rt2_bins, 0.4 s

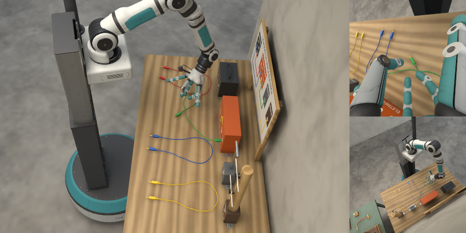R 439 -75 128, -54 -31 -78, 70 36 -62, 40, tips 0 -28 147, 113 -36 129, 16 23 147, -16 23 147, -113 -37 129. Base. Camera 14 -1300 1600, 18 59 -79, 97 -24 5

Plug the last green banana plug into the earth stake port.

0 123 122 85 117 156 139 191 128 128 128 128 128 128 128 128 128 128 128 128 128 128 128 128 128 128
